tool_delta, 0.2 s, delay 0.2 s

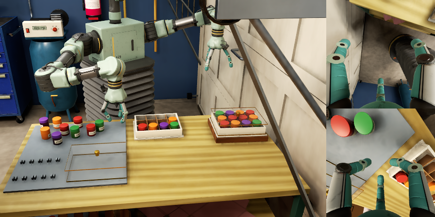R -201 673 1252, 0 100 0, 96 0 28, 49, tips 0 -33 146, 28 16 147, -28 16 147. L 273 534 1588, 0 100 0, -62 0 -78, 142, tips 0 82 147, 71 -41 147, -71 -41 147. Base. Camera 769, 0 45 89, 100 0 0

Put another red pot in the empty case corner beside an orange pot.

R527397503500500476499t500500500i500500500m500500500 L500500500500500500500 B500500500
